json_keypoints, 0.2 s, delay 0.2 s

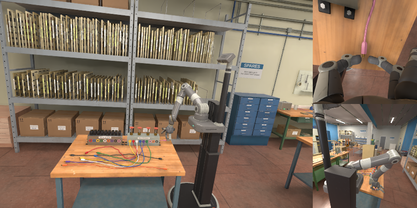R 319 -259 22, 13 -9 -99, 10 -99 10, 16, tips 0 -21 158, 30 123 158, 0 18 160, -30 123 158. Base. Camera 830 1588 925, -18 -95 -24, -98 16 8
{"arm": {"points": [304.0, -248.5, 140.2, 317.7, -241.4, 19.8, 321.1, -276.7, 23.4], "thumb": [0.0, -20.8, 157.6], "index": [30.3, 123.2, 158.2], "middle": [0.0, 18.1, 159.8], "ring": [-30.3, 123.1, 158.2]}, "base": [0.0, 0.0, 0.000]}

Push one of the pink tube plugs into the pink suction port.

{"arm": {"points": [329.3, -251.2, 183.6, 331.8, -242.2, 62.6, 334.0, -277.7, 65.3], "thumb": [0.0, -21.2, 157.6], "index": [30.3, 123.9, 157.4], "middle": [0.0, 18.9, 159.7], "ring": [-30.3, 124.0, 157.3]}}
